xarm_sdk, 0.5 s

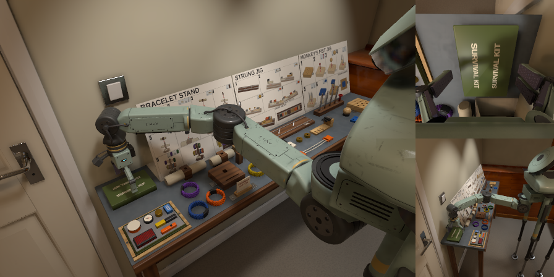R 855 151 866, 0 0 -100, 97 -23 0, 120. Base. Camera 162 450 1474, 58 -61 -54, -74 -66 -5
arm.set_servo_cartesian([855.3, 151.0, 866.4, -179.9, 0.0, 77.0])
arm.set_gripper_position(849)
base.move(0.0, 0.0, 0.0)

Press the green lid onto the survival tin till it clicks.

arm.set_servo_cartesian([856.2, 150.8, 836.0, -180.2, 0.0, 76.9])
